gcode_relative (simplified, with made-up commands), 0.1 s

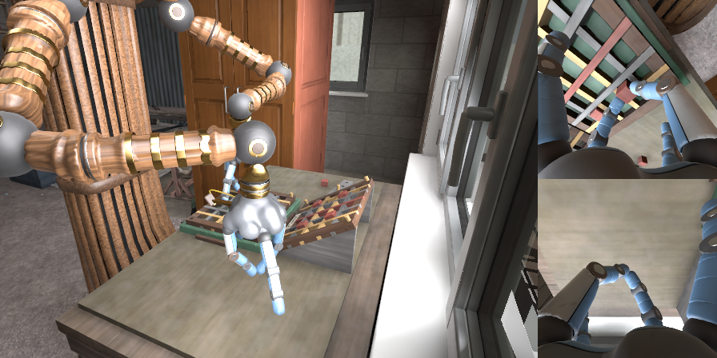R 628 -364 88, 0 0 -100, 77 64 0, 0, tips 0 -9 178, 131 0 169, 0 7 178, -131 0 169. L 422 31 83, -1 0 -100, -99 11 1, 20, tips 0 19 178, 116 0 177, 0 -20 178, -116 0 177. Base. Camera 845 -893 531, -31 87 -38, 94 33 -1

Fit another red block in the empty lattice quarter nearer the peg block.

T2 G91 G1 X-0.3 Y0.2 Z-2.0 A0.0 B0.0 C0.0 S5.2
